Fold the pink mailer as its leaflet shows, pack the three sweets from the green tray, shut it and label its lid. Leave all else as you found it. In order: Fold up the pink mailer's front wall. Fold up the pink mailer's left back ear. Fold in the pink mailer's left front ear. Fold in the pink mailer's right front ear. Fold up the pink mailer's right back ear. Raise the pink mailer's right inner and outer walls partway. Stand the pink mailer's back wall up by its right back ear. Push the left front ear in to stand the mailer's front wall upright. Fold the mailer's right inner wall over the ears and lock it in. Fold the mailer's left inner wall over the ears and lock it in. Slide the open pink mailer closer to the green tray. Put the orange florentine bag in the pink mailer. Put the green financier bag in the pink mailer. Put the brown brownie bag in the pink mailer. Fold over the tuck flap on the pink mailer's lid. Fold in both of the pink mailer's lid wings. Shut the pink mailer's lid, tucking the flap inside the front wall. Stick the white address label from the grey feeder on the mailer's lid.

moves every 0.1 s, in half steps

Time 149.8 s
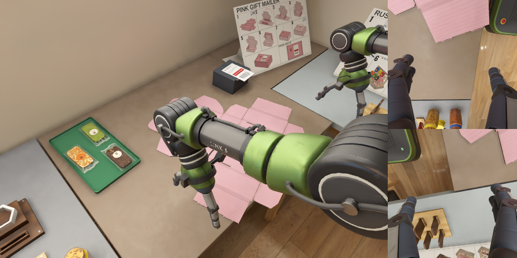C546 R628650422500600500440500580126t500425646i512574647m488574647e657564364 L504650332500600500560500420126t500575645i512426647m488426647e550560289

R502498496 L502496496
hold
hold
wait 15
R500498496503502501500 L509500499501500502500t500499500i500501500m500501500
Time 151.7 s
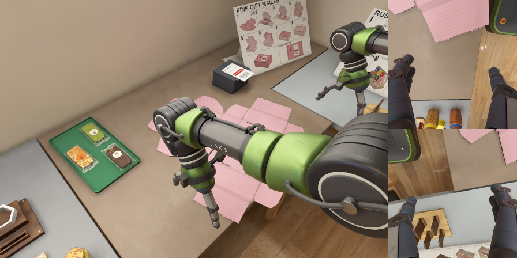C546 R628650422500600500440500580126t500425646i512574647m488574647e657564364 L504650332500600500560500420126t500575645i512426647m488426647e550559289

R487502494511512502500 L539514513503500508500t500491500i500509500m500509500
R475508490519524504500 L576532527506502513500t500488500i500512500m500512500
R464512485526534507500 L610542535508502516500t500489500i500511500m500511500
R462510481527538509500 L625542532509502518500t500489500i500511500m500511500
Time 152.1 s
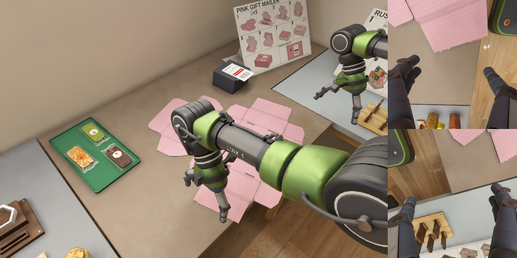C546 R626651421499600506446494584126t500425646i512574647m488574647e658569359 L510653335496600501560503420112t500565646i512436647m488436647e559568287

R462508477527540509500 L633538522512500519500t500489500i500511500m500511500
R462504474525542510500 L636534513512500519500t500489500i500511500m500511500
R464502469522544512500 L636530501512500516500t500489500i500511500m500511500
R468500464519544512500 L636524490514500515500t500489498i500511497m500511497
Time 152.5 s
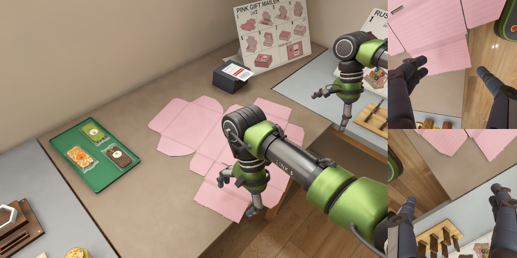C546 R619652418497597523470477593126t500425646i512574647m488574647e660576349 L534660340484598507558515420084t500551646i512450647m488450647e576581277

R472498459516546514500 L634518476515500512500t500489493i500511492m500511492
R473498453514546515500 L634512465515500512500t500488488i500512487m500512487
R475496449511546514500 L632504454515500509500t500489487i500510489m500510489
R477496446508546516500 L628500445515500509500t500494499i500504500m500504500
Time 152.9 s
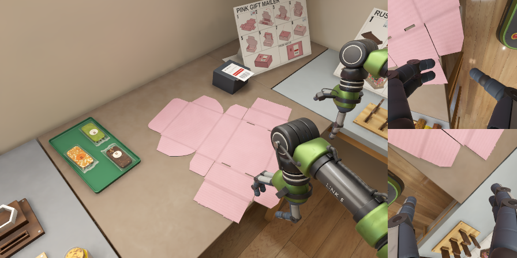C546 R614652411497595532496468595126t500425646i512574647m488574647e664582340 L555662336477596515557526422053t500536635i512466635m488466635e590589262

R479496440505546516500 L624494433516500506500t500499497i500501497m500501497
R481496436502546518500 L618490425516500506500t500498499i500502499m500502499
R483496432499546517500 L610482416515500505500t500489494i500508496m500508496
R484494430497546518500 L604476410515498502500t500499496i500501496m500501496
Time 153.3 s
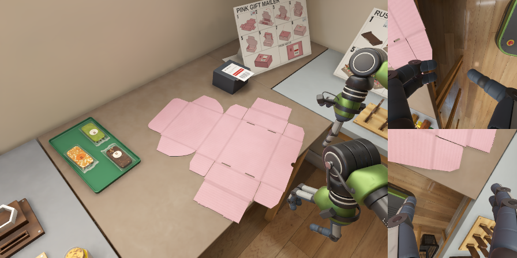C546 R611652403497594534520467592126t500425646i512574647m488574647e669587330 L573661327473594522556534424048t500533633i512468634m488468634e599592242

R486494426495546518500 L595470404514498500500t500499499i500501499m500501499
R487494423493546519500 L588464399514498500500t500504499i500498498m500498498
R489492419488544519500 L580456395513500499500t500502499
R490490417486544519500 L569452399513500499500
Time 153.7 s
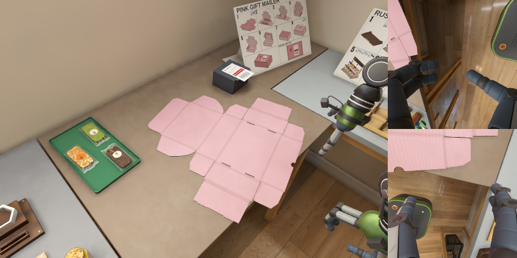C546 R608651390497595531549474583126t500425646i512574647m488574647e675590321 L590655310471591530556542428045t500531630i512470631m488470631e601591220

R492488413484542520500 L547462425
R493488410481542519500 L525478458506500498500
R494486409478540518500
R495484413476538518500
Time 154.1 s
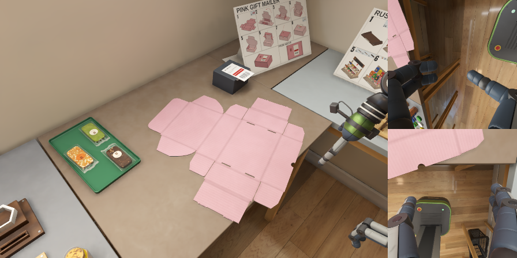C546 R607649375493597523570488571126t500425646i512574647m488574647e682592312 L596651301472590534556544430046t500532630i512469631m488469631e599587208

R498486437482526513500
hold
R500496486
hold
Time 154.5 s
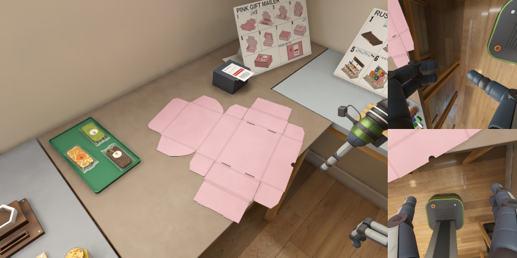C546 R607647367490598517578497563126t500425646i512574647m488574647e686592307 L596651301472590534556544430046t500532630i512469631m488469631e599587208

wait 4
R503498498 L503498498
hold
hold
hold
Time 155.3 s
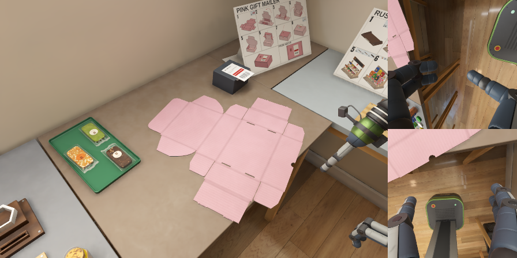C546 R607647367490598516578497563126t500425646i512574647m488574647e686592307 L596651301472590534556544430046t500532630i512469631m488469631e599587208

hold
B505497504
B514491512
B526484522
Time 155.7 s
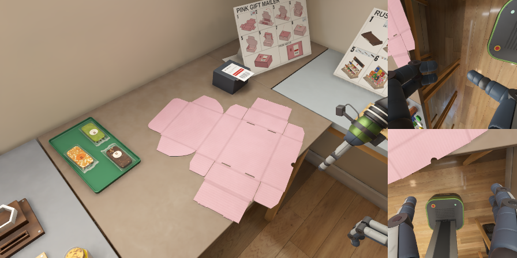C546 R604647369490598517576497564126t500425646i512574647m488574647e685592310 L595650302472590534558545432046t500532630i512469631m488469631e600587209

L500502507 B536478530
B545473537
B552469543
B557467547
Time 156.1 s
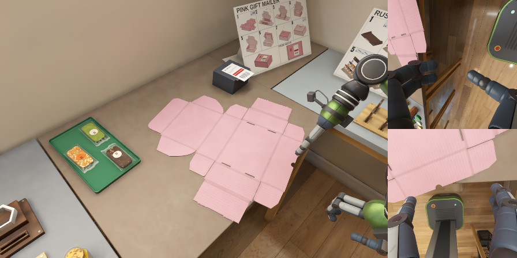C546 R589647386488598515569497572126t500425646i512574647m488574647e677592333 L587651318468590531565544438046t500532630i512469631m488469631e602587224

B559466549
B560466550
B558467549
B554469545
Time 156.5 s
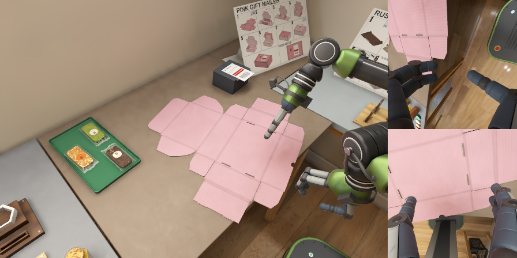C546 R570647401486598513559498580126t500425646i512574647m488574647e662592362 L577651334465590526572544446046t500532630i512469631m488469631e603587244

B548472540
B541476534
B531481527
B520487518
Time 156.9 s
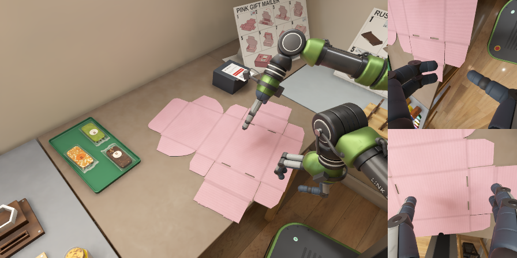C546 R552648413485598511550498586126t500425646i512574647m488574647e649592382 L565651346462590522577544454046t500532630i512469631m488469631e602587259

B509494508
hold
hold
hold
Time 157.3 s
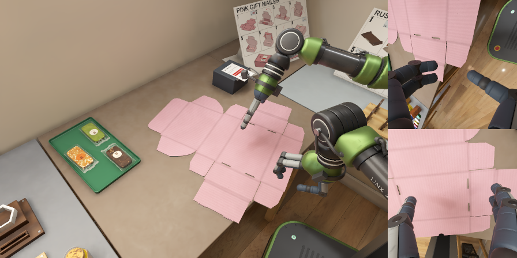C546 R551647412485598512550497587126t500425646i512574647m488574647e647592385 L565650346462590522578544455046t500532630i512469631m488469631e602587260

hold
hold
hold
hold
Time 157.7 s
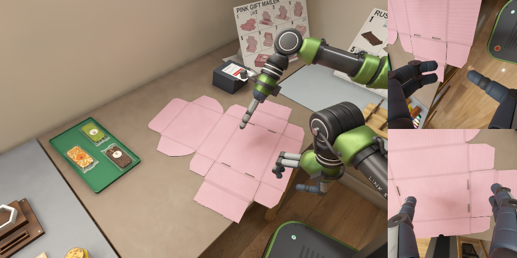C546 R551648413485598512550497587126t500425646i512574647m488574647e646592385 L565651347462590522578544455046t500532630i512469631m488469631e602587261

hold
hold
R499538498
R497576499
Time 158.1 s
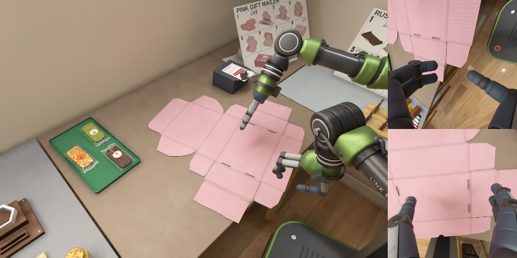C546 R551650412485598512550497587126t500425646i512574647m488574647e646592385 L565651346462590522578544455046t500532630i512469631m488469631e602587261

R496606500
R497606502
R498586501
R500562500
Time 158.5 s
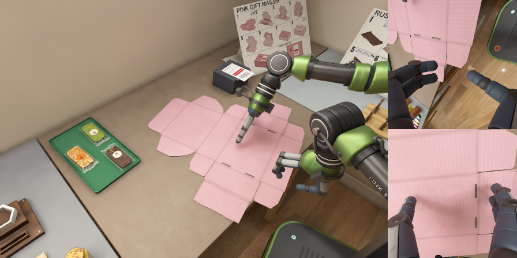C546 R550666413485598512550497587126t500425646i512574647m488574647e644592386 L565651347462590522578544455046t500532630i512469631m488469631e602587261

R503544498
R503532498
R502520499
hold
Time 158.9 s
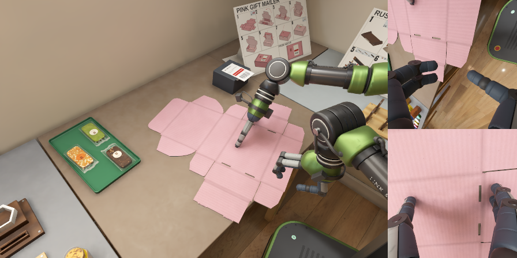C546 R550670413484598511550498587126t500425645i512574647m488574646e643592387 L565651346462590522578544455046t500532630i512469631m488469631e602587261

hold
hold
R498510494
R493510485
R486510471
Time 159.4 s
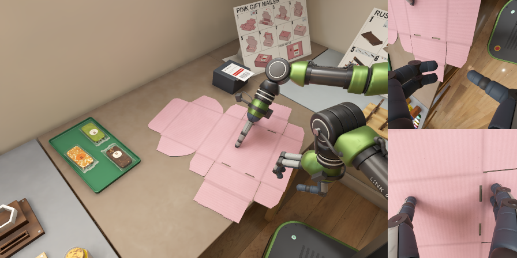C546 R549670412484598511550499587126t500425646i512574647m488576646e643592387 L565651346462590522578544455046t500532630i512469631m488469631e602587261

R478512457m500498501
R473512446m500496502
R471512443m500495502
R470514441m500493503
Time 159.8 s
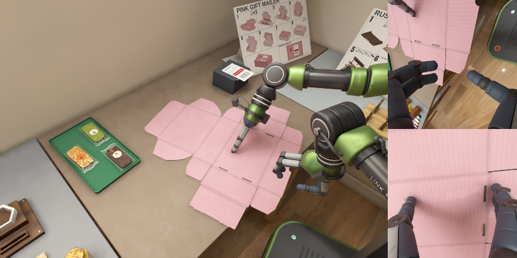C546 R545671405483598510550499587126t500425645i512574647m488578645e641592387 L565651347462590522578544455046t500532630i512469631m488469631e602587261

R474514443
R479514452m500492503
R485514462m500491503
Rm500490504
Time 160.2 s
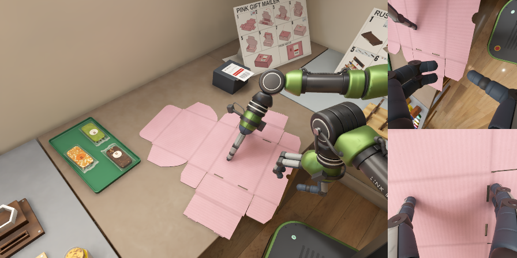C546 R541671398483598511550499587126t500425645i512574647m488578645e639592386 L565651347462590522578544455046t500532630i512469631m488469631e602587261

Rm500489504
R500514493m500488505
hold
Rm500487505
Rm500486505
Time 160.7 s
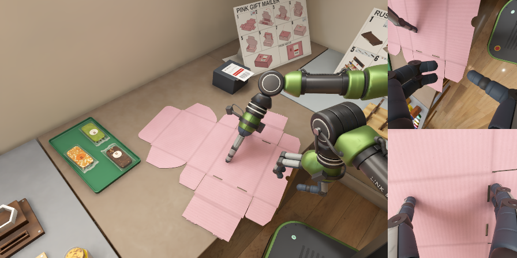C546 R540671397484598511550499587126t500424645i512574647m488578645e639592386 L565651347462590522578544455046t500532630i512469631m488469631e602587261

Rm500485505 L497522499
Rt500501501m500484505 L492558498
Rm500484505 L489594498
Rm500483506 L486612497
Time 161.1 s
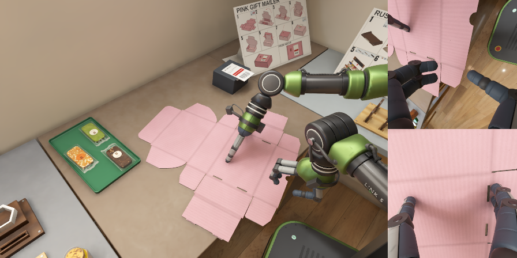C546 R540670397484598511550499587126t500424645i512574647m488576645e639592386 L564660346462590522578544455046t500532630i512469631m488469631e602588262

L486610500
L485598502
Rm500483506 L478574509
Rt500502501 L465544520
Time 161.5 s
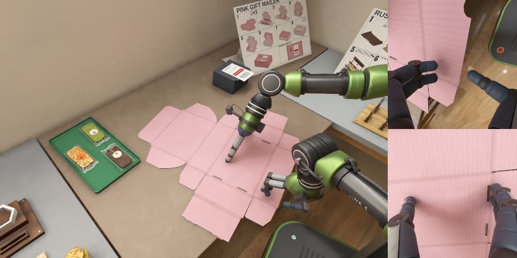C546 R540670397484598511550499587126t500424646i512574647m488576646e639592386 L561675347462590522578544455046t500532630i512469631m488469631e601589267

Rm500482506 L462508522
Rt500502500m500482505 L465476520
Rm500481505 L472454515
L474442514
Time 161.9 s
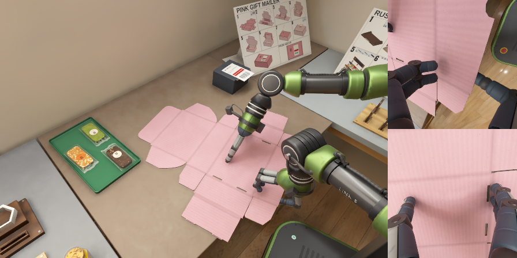C546 R540670397484598511550498586126t500424645i512574647m488575646e638592386 L556672350462590522578544455048t500534630i512469631m488469631e600590271

Rt500503501 L469438518
L463438524t500497499
Rm500482506 L456442528t500495499
L449452532
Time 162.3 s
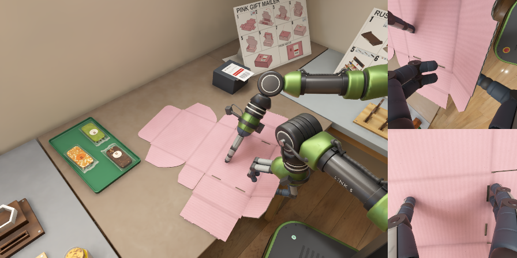C546 R540670397484598512551498586126t500424645i512574647m488574646e638592386 L552664352462590522578544455049t500536630i512469631m488469631e600591274

Rm500482506 L446462534t500494499
Rt500504502 L444476535t500493498
Rm500482505 L446490534t500493498
L451500531
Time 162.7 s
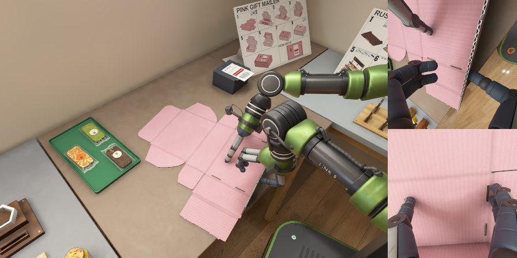C546 R540670397484598512551498586126t500424645i512574647m488574647e638592386 L543659358462590522578544455046t500532629i512469631m488469631e597592281

L457506525t500495499
Rt500505502m500482505 L465510522
L472510515
Rt500505503
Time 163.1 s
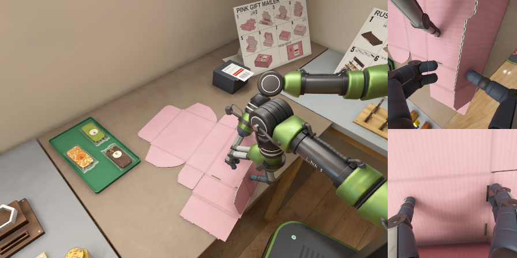C546 R540670397484598512551498586126t500424645i512574647m488574647e638592386 L537661361462590522578544455045t500531629i512469631m488469631e594592286

hold
Rt500506503
Lt500497500
hold
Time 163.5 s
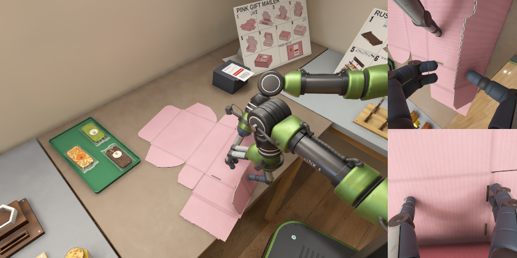C546 R540670397484598512551498586126t500424646i512574647m488574647e638592386 L537661361462590522578544455045t500531629i512469631m488469631e593592287

Rt500506502 L498494501501500502500
L503456498505500508500
L508416495509496514500
L503402493514484510500t500498500
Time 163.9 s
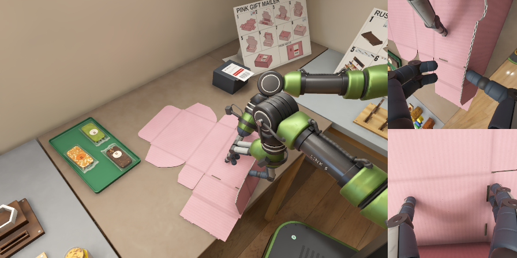C546 R540670397484598512551498586126t500424645i512574647m488574647e638592386 L537653361458588524576548457044t500530629i512469631m488469631e595592285

Rt500506502 L490416492513470501500t500499500
L475452494512460490500t500501500
L466482498509456485500t500503500
L461506501508456479500
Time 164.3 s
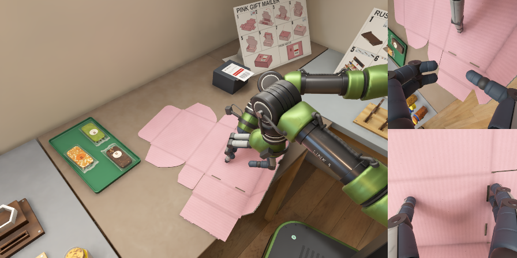C546 R540670397484598512551498586126t500424645i512574647m488574647e638592386 L534646360457588521585547477044t500531629i512469631m488469631e596592284

L461518501507456477500
Rt500507503 L459524502507456474500
L461526501507456474500
L459526502507458474500
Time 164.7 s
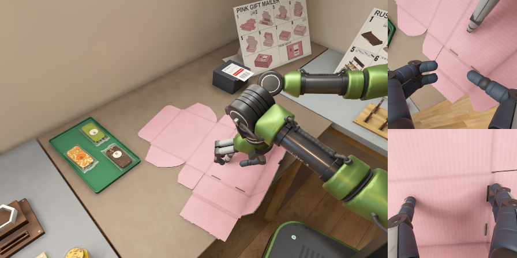C546 R540670397484598512551498586126t500424645i512574647m488574647e638592386 L527649360466593515594534501046t500532629i512469631m488469631e591592290

L458526501506458475500
L458526501506458475500
L458526501507456477500
L458526501507456477500
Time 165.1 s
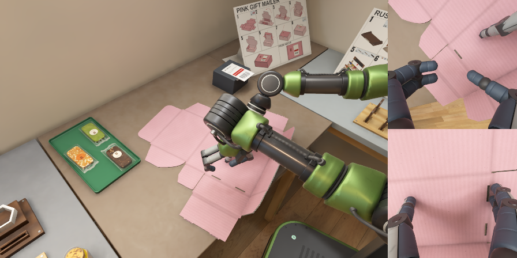C546 R540670397484598512551498586126t500425645i512574647m488574647e638592386 L521654360476596511595521525046t500532629i512469631m488469631e585592295

L460526500507456474500
L460526500507456474500
L460526500507456474500
Rt500507503 L460528500507456477500
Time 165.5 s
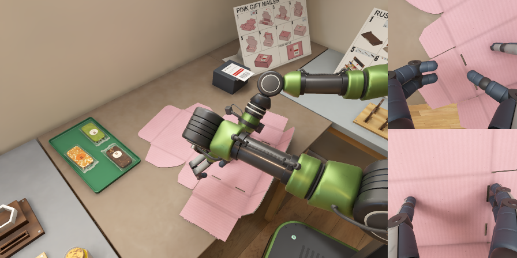C546 R540670397484598512551498586126t500425645i512574647m488574647e638592386 L515658360486598510589508545046t500532629i512469631m488469631e578591299

L458526501507456477500
L458526501507458477500
L458526501507458474500
Rm500483505 L460526500507458474500
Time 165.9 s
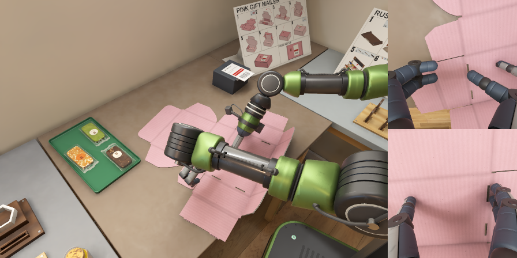C546 R540670397484598512551498586126t500425646i512574647m488574647e638592386 L509662360497599512575495565046t500532629i512469631m488469631e571589301

L460526500507456474500
L460528500507456477500
L461526499505458478500
L471518499504470483500
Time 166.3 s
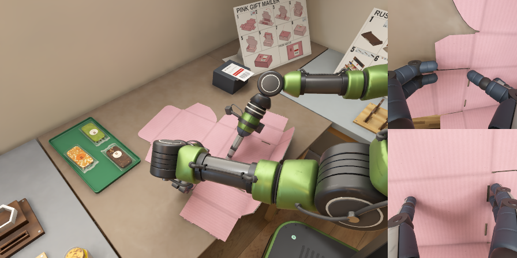C546 R540670396484598512551498586126t500425646i512574647m488574647e638592386 L502667361509598517553481582046t500532629i512469631m488469631e562587303

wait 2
L500500500
hold
Rt500507502
L498506501
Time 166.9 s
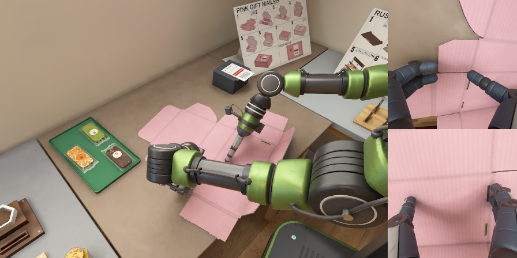C546 R540670396484598512551498586126t500425646i512574647m488574647e638592386 L500668361511598518549479585046t500532629i512469631m488469631e560586304

L495516503
L492526505500502500500
L489532505500504500500
Rt500507503 L494528509
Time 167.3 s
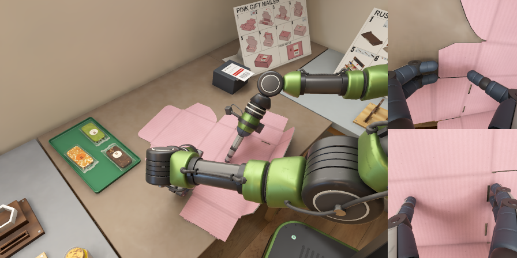C546 R540670396484598512551498586126t500425645i512574647m488574647e638592386 L499671361511598518550479584046t500532629i512469631m488469631e556584305

L502518518
L510504520
L509492514
L508484509
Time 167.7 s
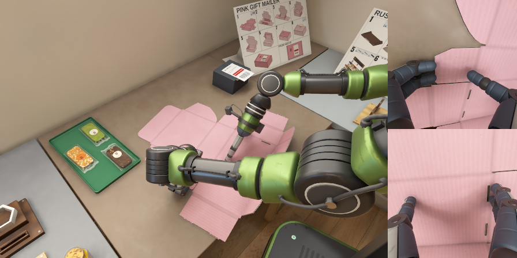C546 R540670396484598512551498586126t500425645i512574647m488574647e638592386 L499673363510598517551480584048t500532629i512467631m488467631e555583307

Rt500507503 L507474507
L508464509m500504499
L510460512i500505499
L513458518m500506499
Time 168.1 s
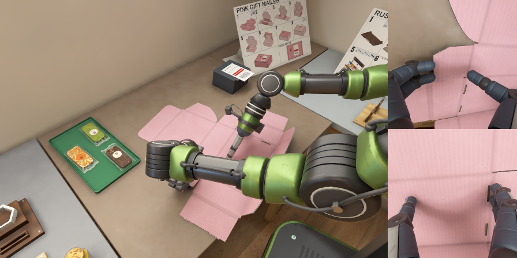C546 R540670396484598511550498586126t500426646i512574647m488574647e638592386 L500669364510598517551480584049t500532629i512465631m488465631e558585306

Rt500506503 L517458523i500506499
L521460529i500507498m500507498
L524464534i500508498m500508498
Rt500505502 L526470538m500508498
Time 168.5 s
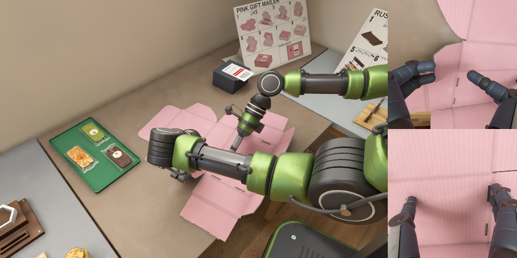C546 R540670396484598511550498586126t500426646i512574647m488574647e638592386 L501662366510598517550480584049t500532629i512466631m488466631e561586305

L526478538i500508499m500508499
L515484519m500507500
Rt500505501 L492488484i500505501m500505501
Rt500505501 L473506453i500502502m500502502
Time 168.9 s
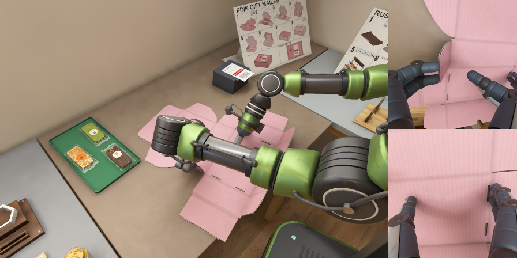C546 R540670396484598512550498586126t500425646i512574647m488573647e638592386 L504657370510598517551480584041t500532629i512474629m488474629e562587306

L463534438i500498502m500499502
Rm500484504 L470562445i500496501m500496501
L481580462i500495500m500495500
L491576482i500497500m500496500
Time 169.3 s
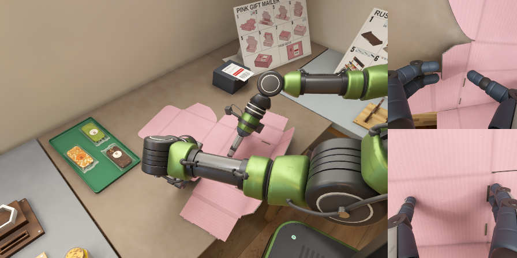C546 R540670396484598512550498586126t500425645i512574647m488573647e638592386 L499665362511598518551479584044t500532629i512471630m488471630e558585305

L500558496i500498500
Rm500485505 L501536502
hold
hold
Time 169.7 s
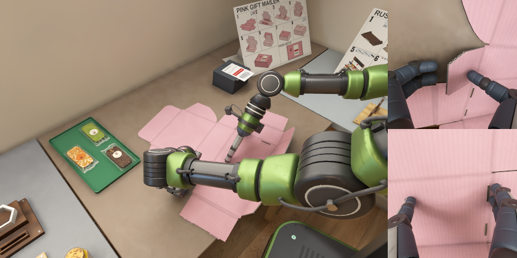C546 R540670396484598512550498586126t500425645i512574647m488573647e638592386 L498673361511598518551479584046t500532629i512469630m488469630e554583306

Rt500505503
hold
hold
Rm500486504
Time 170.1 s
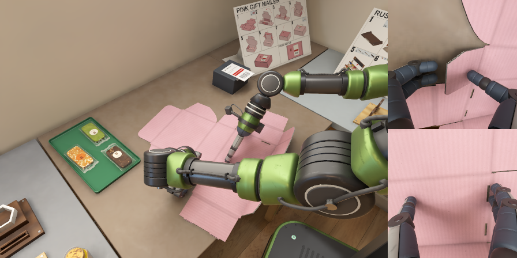C546 R540670396484598512550498586126t500425646i512574647m488573647e638592386 L498673361511598518551479584046t500532629i512469630m488469630e554583306

hold
L500500500
hold
L498500501
Rm500487504
Rt500505501
hold
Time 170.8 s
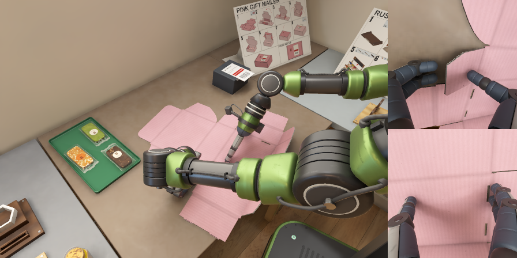C546 R540670396484598512550498586126t500425646i512574647m488573647e638592386 L498673361511598518551479584046t500532629i512469630m488469630e554583306

hold
Rm500488504 L507500512
L515500524
L522500535
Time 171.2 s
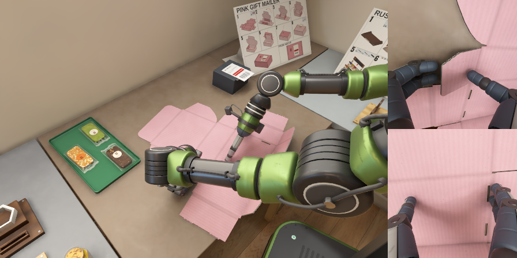C546 R540670396484598512550498586126t500425645i512574647m488573647e638592386 L499673363511598518551479584046t500532629i512469630m488469630e554583307

L525498536
L522492531
L517482523
L515466524
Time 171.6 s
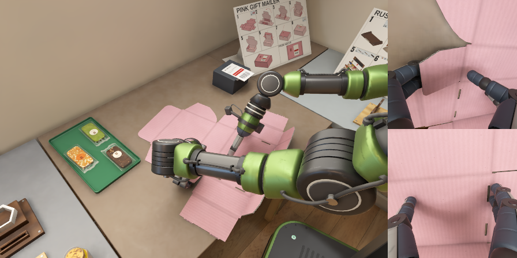C546 R540670396484598512550498586126t500425645i512574647m488573647e638592386 L502672368511598517551480584046t500532629i512469630m488469630e556584308

Rm500488504 L518454529
L527450542
Rt500504503 L533454552
L537468559
